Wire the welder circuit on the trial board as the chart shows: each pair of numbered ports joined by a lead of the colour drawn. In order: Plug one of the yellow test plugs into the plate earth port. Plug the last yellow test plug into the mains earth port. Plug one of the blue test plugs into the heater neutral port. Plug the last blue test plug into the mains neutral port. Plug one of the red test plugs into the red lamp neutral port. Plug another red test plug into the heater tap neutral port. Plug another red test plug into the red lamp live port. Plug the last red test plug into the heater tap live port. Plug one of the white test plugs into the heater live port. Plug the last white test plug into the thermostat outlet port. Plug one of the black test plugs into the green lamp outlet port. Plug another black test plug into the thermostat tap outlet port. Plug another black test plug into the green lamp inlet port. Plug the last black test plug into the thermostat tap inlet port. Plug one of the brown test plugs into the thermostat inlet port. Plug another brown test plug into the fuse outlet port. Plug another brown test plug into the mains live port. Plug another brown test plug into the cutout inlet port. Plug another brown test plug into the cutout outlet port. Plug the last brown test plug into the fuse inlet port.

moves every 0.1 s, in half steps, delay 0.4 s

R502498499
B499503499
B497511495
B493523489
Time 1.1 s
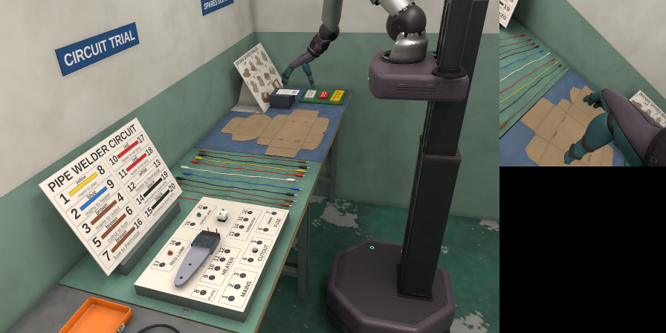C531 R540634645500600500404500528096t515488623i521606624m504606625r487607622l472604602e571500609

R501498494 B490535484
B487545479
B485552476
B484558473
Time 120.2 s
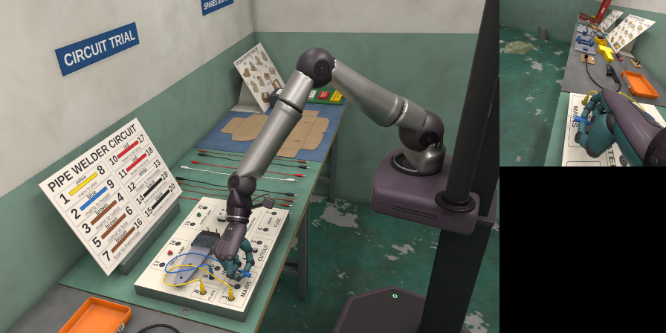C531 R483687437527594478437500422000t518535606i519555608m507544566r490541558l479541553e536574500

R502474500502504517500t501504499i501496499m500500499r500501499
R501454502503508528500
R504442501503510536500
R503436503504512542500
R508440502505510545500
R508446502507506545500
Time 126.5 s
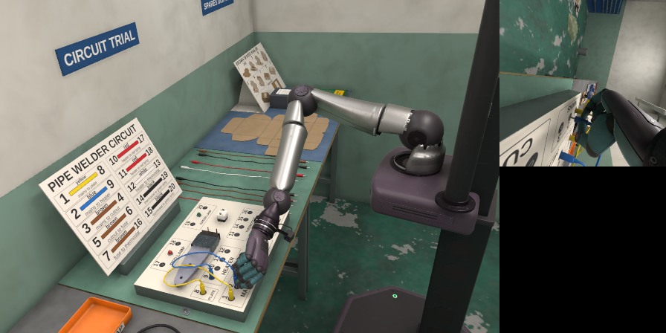C531 R476686433420554474530499405000t518535606i519555608m507545563r490543556l478542551e533612545

R499504498507500481500
R500504498509500473500
R501504496510500467500
R502502499511500466500
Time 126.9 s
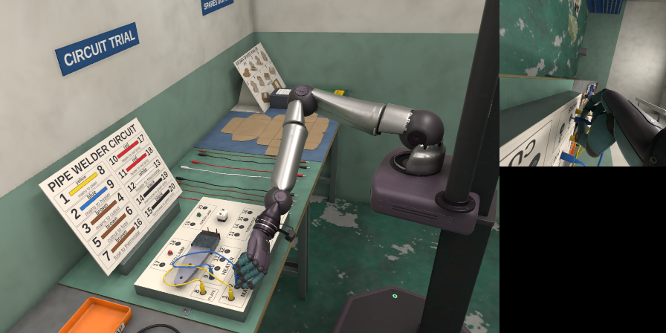C531 R477687433421555474531500405000t517535606i519555609m507545563r490543556l478542551e533611544

R502500500510500467500t503508496i502492495
R501500502508500477500t503509496i502491495
Rt501509495
hold
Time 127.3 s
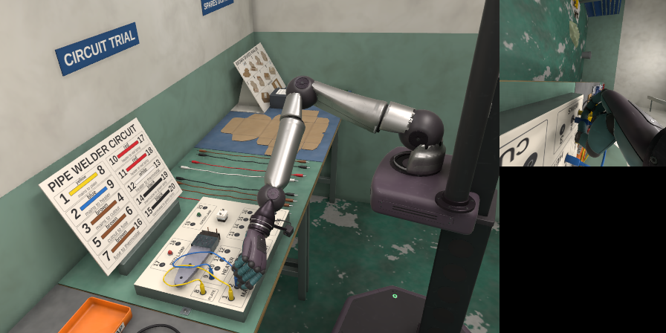C531 R477688433431569478530500405000t517535607i519555608m507545563r490543556l478542551e532601537

R504500501500500498500
hold
hold
Rt501508496i501492495m500500501l500500501
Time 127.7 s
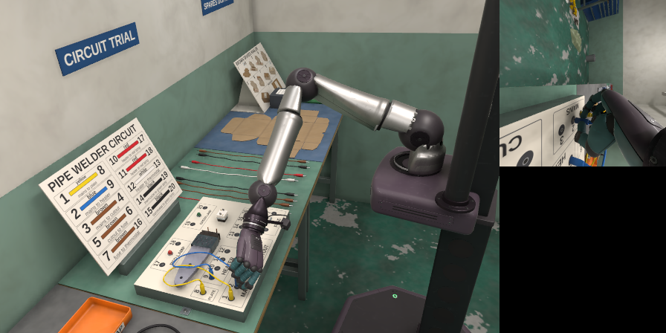C531 R477688433438576480531500405000t518535607i520555609m507545563r490543556l478542551e532596532

Rt500502499i500499497m500499505r500499502l501499503
Rt500496501i499507499m500498508r500498507l501498507
R504498501t500493500i499510500m500500506r500498508l500498505
Rt500493500i498510500m499500506r500499507
Ri499505500r500500506l500500502
Rt500499500i499501500m500500503
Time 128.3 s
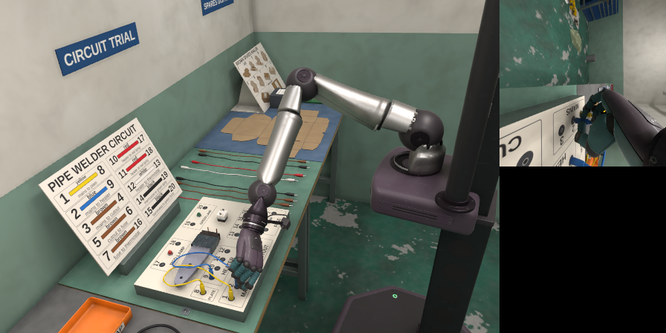C531 R477688433439577480530500405000t518535606i519556608m507544566r490542558l478541553e532595532

Rm500500502r500500503l501500502
hold
hold
R500498500501502494500
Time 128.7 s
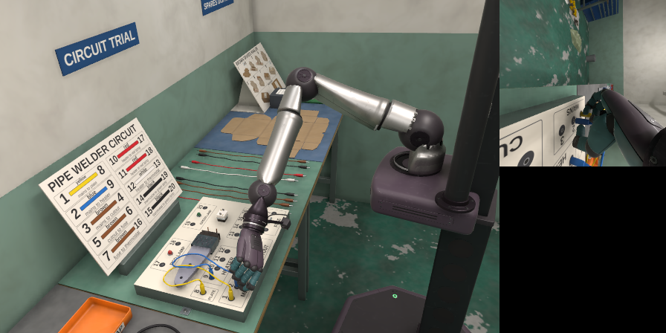C531 R477688433439577480531500405012t518528606i518566607m506544573r490540566l478539558e532595532

R500494500505506481500r500501500
R498490500507508471500e500448442
R499486498507512463500r500501499
R497484497508512461500r500500499
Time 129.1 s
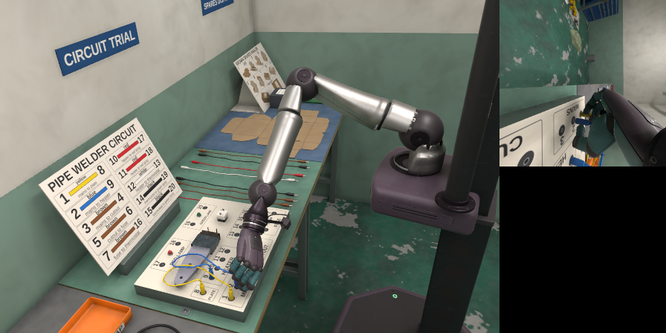C531 R477688433439577480531500405012t518528606i517566608m506543574r490540568l479539559e532595532

R496486499508512461500
R496486499510512461500
R496486499510512461500
R496486499510512461500
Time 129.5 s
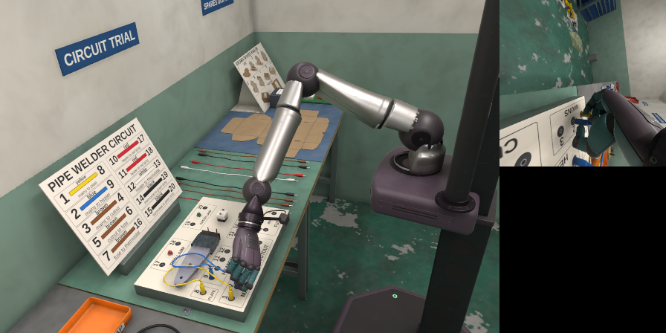C531 R477688433451586486526498403012t518528606i517566608m506543574r490541567l479539559e532587523

R496486501508512461500
R496486501508512461500
R496488501508512461500
R498492500508510467500m501500500
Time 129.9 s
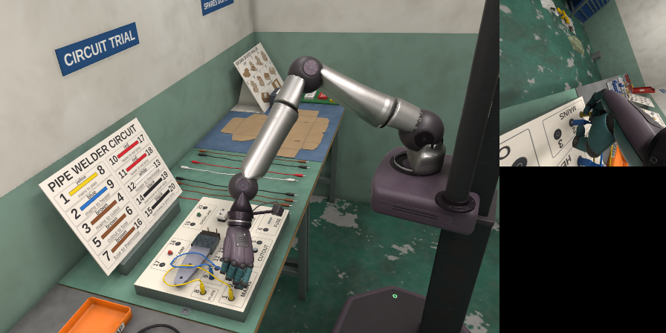C531 R477686433471596493519498402012t518528606i517566608m506544574r490540567l479539559e532582513

R502494500505506479500
R502496500
Rm499500500
Rm499500500
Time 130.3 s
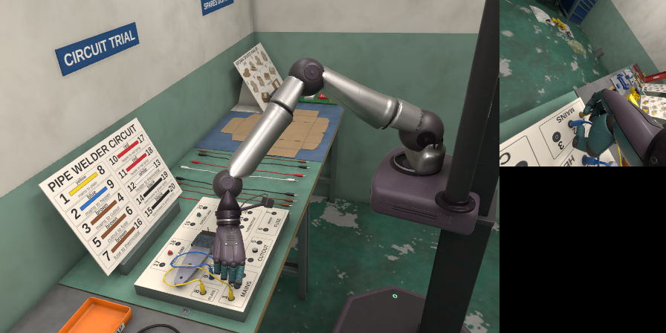C531 R477684433493600498512499401012t518528606i517566608m506544574r490540567l479539559e531583506

hold
Rt500505500i501495500
R500500502
R497502503i501495500
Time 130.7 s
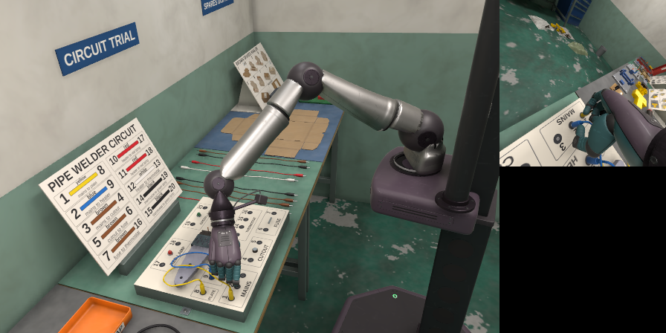C531 R477684433500600500510500400012t518528606i517566608m506544574r490540567l479539559e530584504

Rt500502500i500495500
Ri500495500
Rt500502500i500495500
Rt500503500i501495500
Rt500503500i501495500
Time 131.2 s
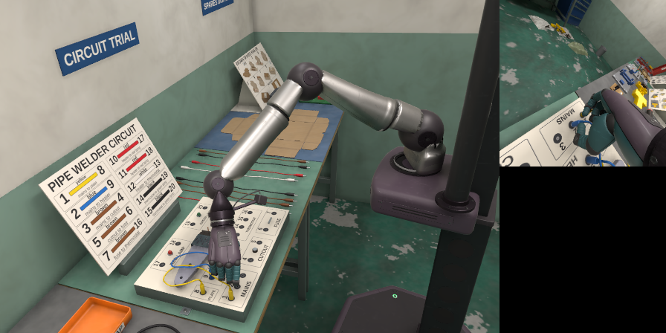C531 R477684433500600500510500400004t518533607i518561608m506543574r490540567l479539559e530584504

Rt500503499i501495499
R506500501t500499499i500499499
R510502500t500504497i500495497m500500499r500500498l500500499
R510506502t501509495i502491494m500500497r500500497l500500497
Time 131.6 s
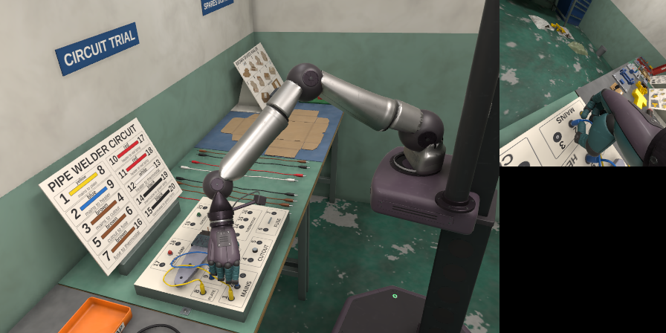C531 R476684434500600500510500400000t518535607i519555608m506543574r490540567l479539559e530584504

R508510502t502513493i503488492r500500497l501500497
R503512503m500500497r500500497
R500514500t501512494m500500497r500500497l501501498
R500514498m500500497r500500497l501501498
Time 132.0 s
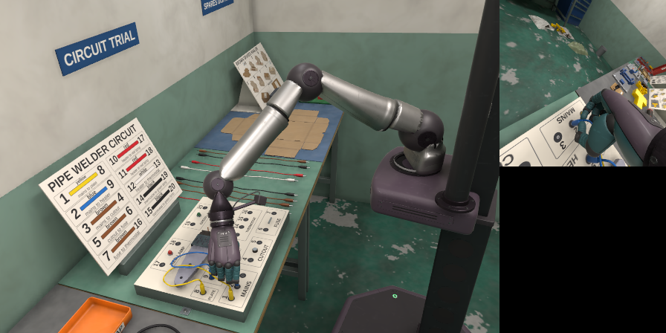C531 R477685434500600500510500400000t518536606i519553608m506543574r490540565l478539559e530584505

R503514497m500500497r500500497l500500498
R508514500i502488493m500500497r500500497l500500498
R510514502
R511514507m500500497r500501497l500501498
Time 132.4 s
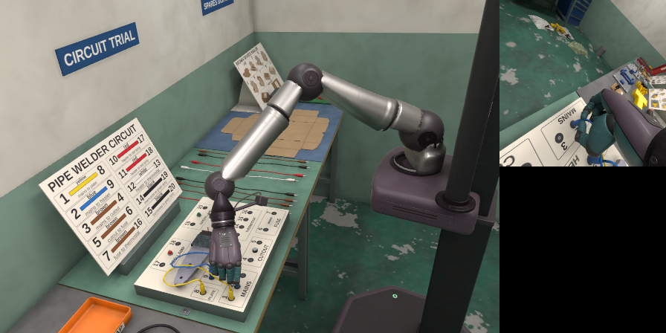C531 R477685433500600499510500400000t518536606i519553607m506544570r490540562l479540555e530585504

R508514510
R504510509m500500497
R500510506m500501498r499501499l500501499
hold
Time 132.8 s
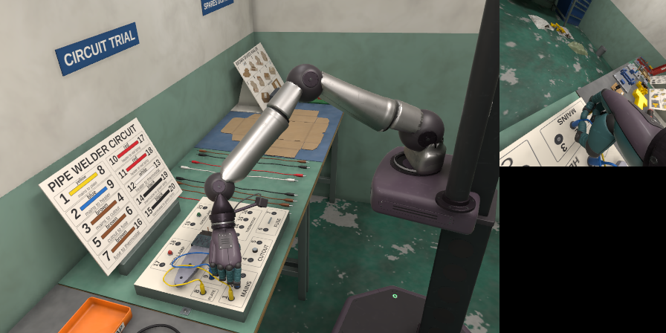C531 R477686433500600500510500400000t517536606i520553607m506544567r490540559l479540553e530585504

R502510500
Rm500500499r500502499
hold
hold
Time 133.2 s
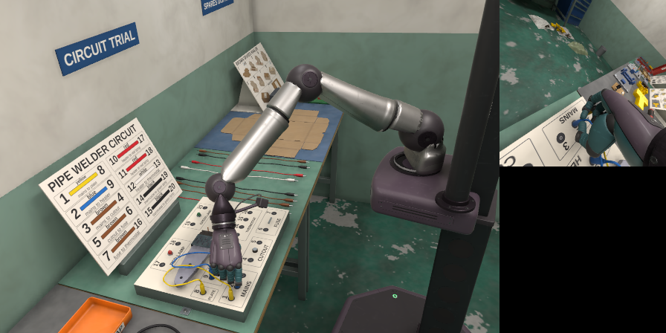C531 R477687434500600499510499400000t517536606i520553607m506545564r490541557l478541551e529586505

R503504503
R503500503t501508496i500493495m500500503r500499502l500499501
Rt501499500i499504499m500499506r500499503l501499503
Rt501493501i498512500m500499510r500498508l501498507
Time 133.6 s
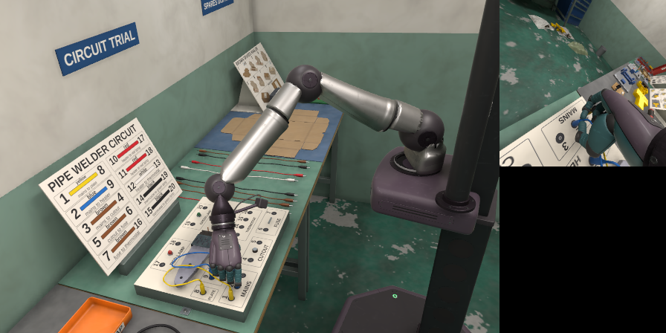C531 R477687433500600500510500400000t517536606i520553607m506545563r490543556l478542551e529586505

Rt500491502i498513501m500499509r500499505l500499504
R504496501t500493502m500500506
R504486499t500498500i500503501m500501504r500500502l500500502
R504472499m500501503
R502454499r500500502
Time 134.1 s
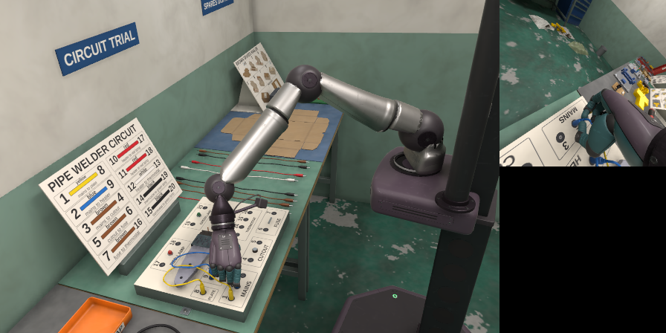C531 R477687434500600500510500400005t518532606i518560607m506543571r490541562l479540556e529586505

R502440500r500500502l501500501
R500430500m500500499
R502428499m500500498r500499501
R500438498l500499501
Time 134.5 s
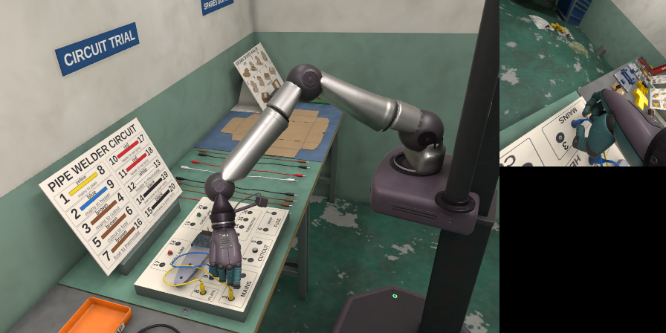C531 R477685433500600500510500400012t518528607i518566608m506544576r490541564l478540558e531583505

R502452499
R502470500
hold
hold
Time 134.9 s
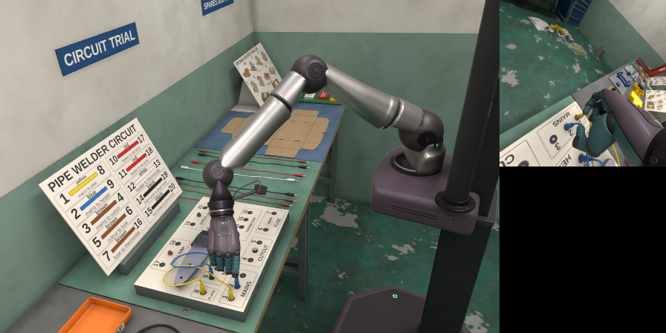C531 R477674433500600500510500400012t518528606i518566608m506544575r490541566l479540559e534577505

R502496500
hold
hold
hold
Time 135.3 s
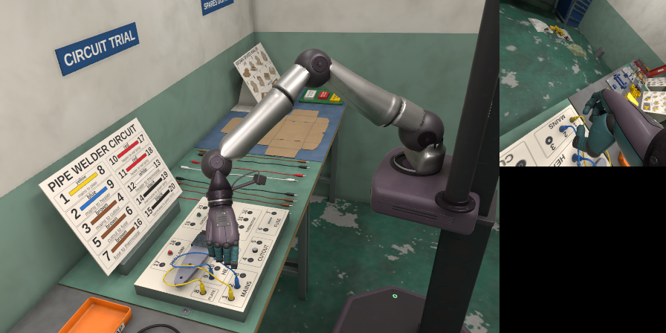C531 R477669433500600500510500400012t518528606i518566608m506544574r490540566l479539560e535576505

R506498510498508500500i500499499
R511498523498516500500t500503499i500496499m500500499r500500499l500501499
R516496543496528499500t500501500i500499500m500499500r500500501l500501500
R521496557495538497500t500503499i500498499m500500499r500500499l500500499
R524496568495544497500t500499500i500501500m500500501r500500501l501500500
R526496570495548497500t500499500
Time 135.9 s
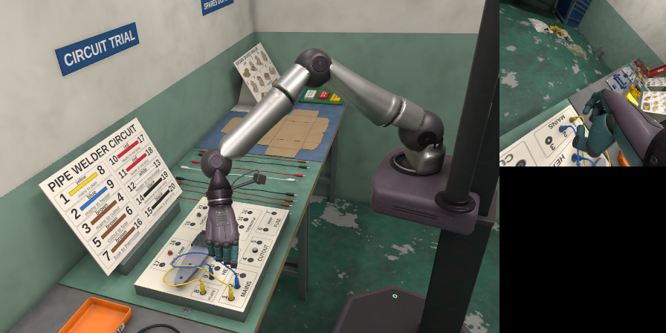C531 R477669434500600500508500400011t518528606i518565608m506544574r490540566l479539560e536575506

R526496570495548497500
R526496570495548497500
R526496570495546497500
R526496570495546497500e548466539
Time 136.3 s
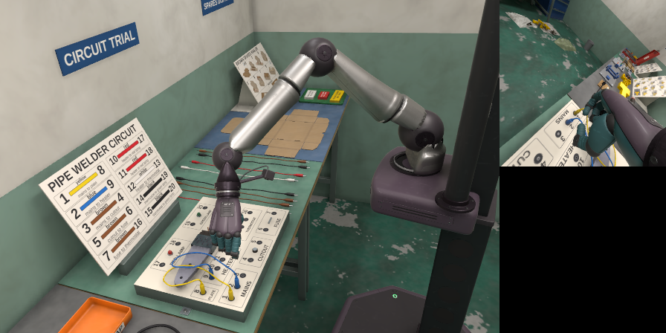C531 R480668443501600497487497401009t518530606i518564607m506543574r490540566l479539559e542568515

R526496570495548497500e548468539
R526496570495548497500e548472539
R526496570495548497500e548476541
R526496570495546497500e548480541
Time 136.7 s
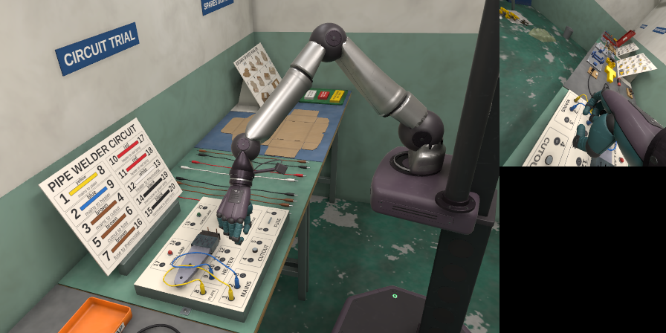C531 R484668454502600493460494408010t518529606i518565607m506544574r490540567l479539559e550562523

R526496570495546497500e548482541
R526496570494546499500e548484541
R526496568492548498500
R526496570495548497500
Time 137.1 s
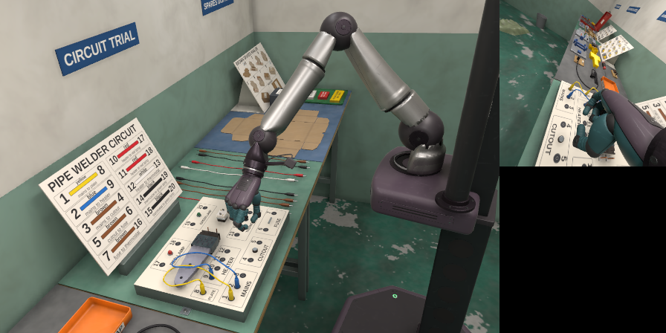C531 R488667466501599489436492423010t518529606i518565607m506544574r490540567l479539559e558557529

R526496570495548497500
R526496570495546497500
R526496568495546497500
R526496568495548497500
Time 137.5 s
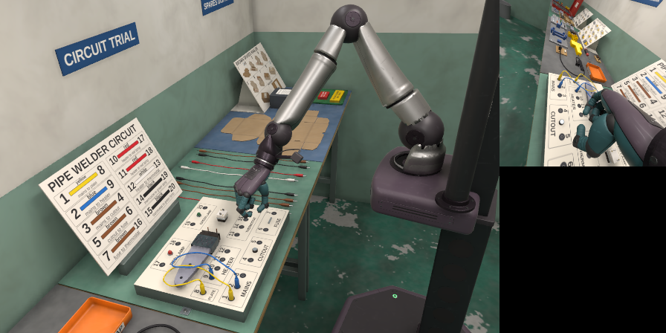C531 R492667477499599485418491443010t518529606i518565607m506544574r490540567l479539559e566555537

R526496568495548497500
R526498568495548497500
R526498570495546497500
R526498568493546496500
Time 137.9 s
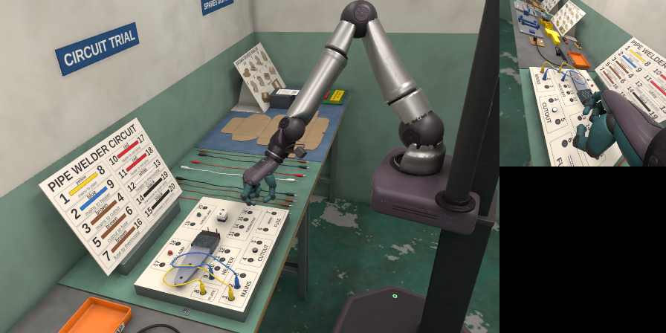C531 R495666488497598482406491468010t518529606i518565607m506544574r490540567l479539559e574554543

R527500566495548497500e539500524
R527504564495548497500e535504525
R530514561495548497500e526512529
R531524557495548497500
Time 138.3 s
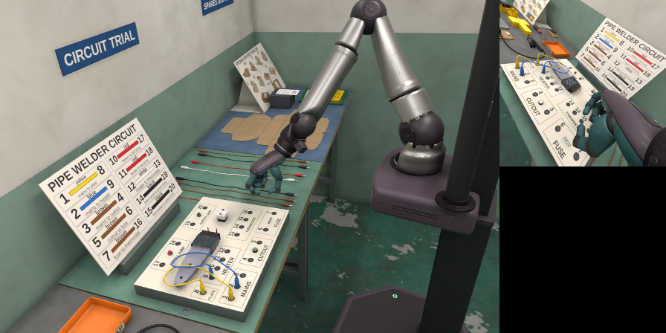C531 R499666500494598480400493495010t518529606i518565607m506544574r490540567l479539559e582553547

R533538548495546497500
R535550542495546497500
R539566534495546497500
R540576529495546497500e462584569
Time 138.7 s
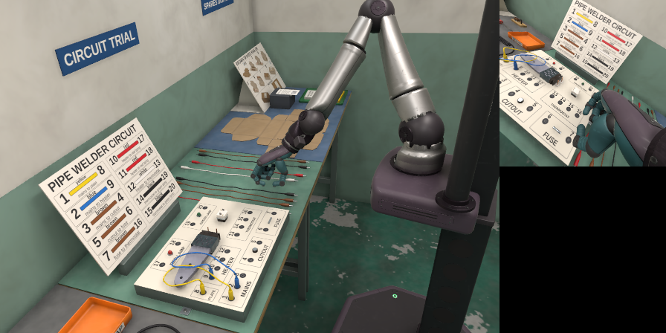C531 R503667511490597479403495523010t518529606i518565607m506544574r490540567l479539559e587555552

R536572519497538497500
R530558514496530499500
R519534507498518500500
R510516502
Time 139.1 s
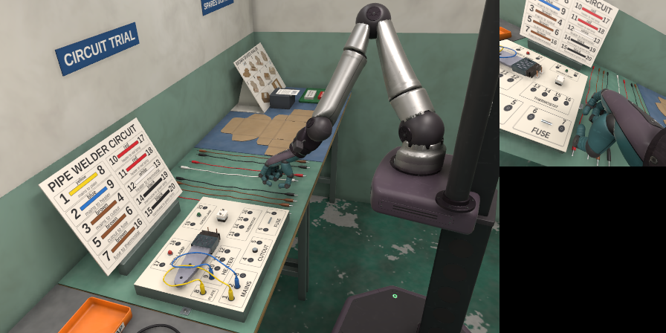C531 R509676518486597479412498548010t518529606i518565607m506544574r490540567l479539559e583565561

hold
hold
hold
hold
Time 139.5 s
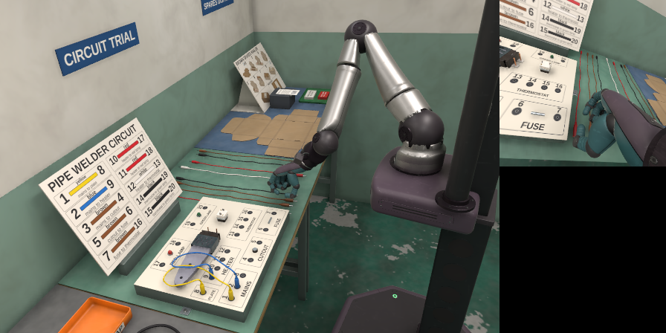C531 R513685520484596479421500562010t518529606i518565607m506544574r490540567l479539559e579574567

hold
hold
R500498500
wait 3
Rt500501506i502494502
Rt500513506i503493502
Rt499513506i502493502
R502500499t500516503i502492501
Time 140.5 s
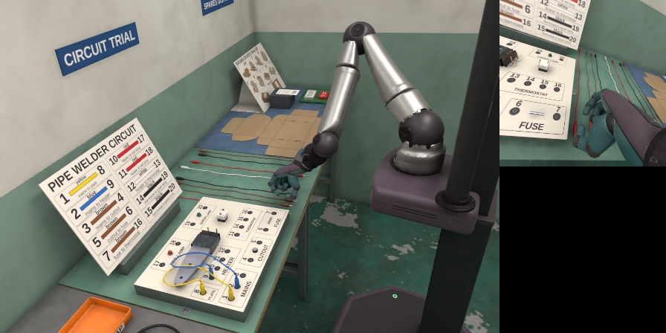C531 R513686520484596479422500562010t518529606i518565607m506544574r490540567l479539559e579574567

Rt501512502i501492501
Rt500507503i500492501
Rt500503503i499492500
Rt500502502i499492500
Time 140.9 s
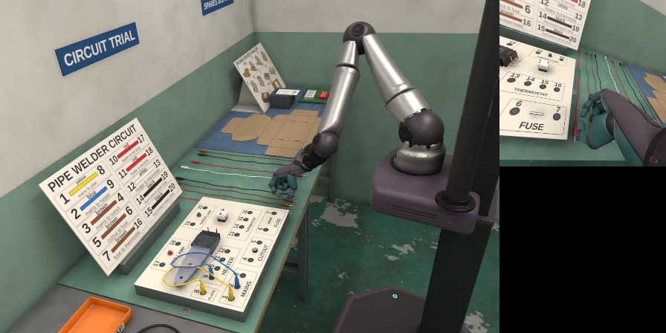C531 R513686520484596479422500562000t517542614i521556610m506544575r490540567l479539559e579574567

Rt500502502i499492500
Rt500502502i499492500
Rt500501502i499492500
Rt500500502
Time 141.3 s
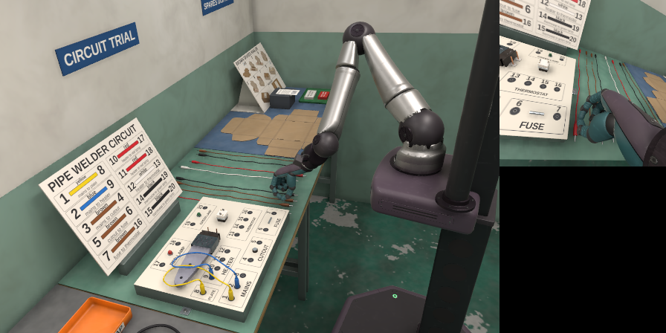C531 R513686520484596479422500562000t516543619i521553615m506544575r490540567l479539559e579574567

Rt500498502i500494500
Rt500500501i500496501
Ri500501502
Ri500504503
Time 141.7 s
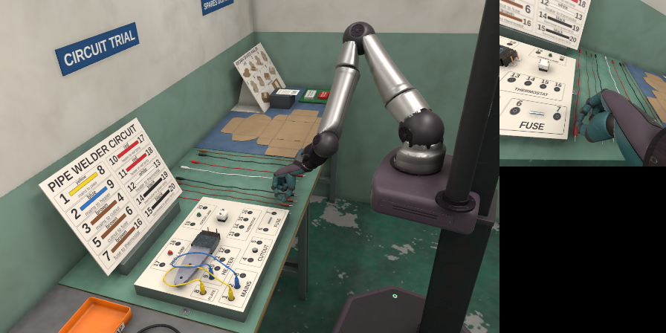C531 R513686520484596479422500562000t515539624i520549619m506544575r490540567l479539559e579574567

Ri500505503
hold
Ri500504502
hold
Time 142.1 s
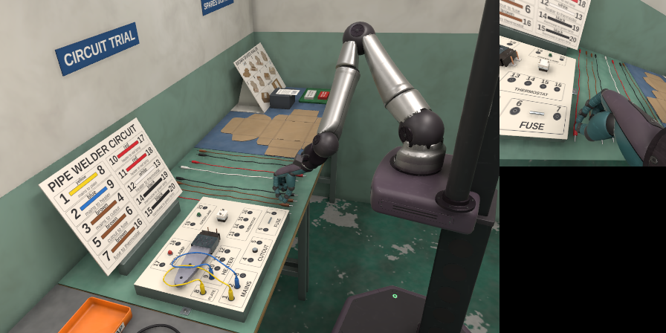C531 R513686520484596479422500562000t515538625i521549621m506544575r490540567l479539559e579574567

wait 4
R501518496
R500538492
R498550491
R500548494
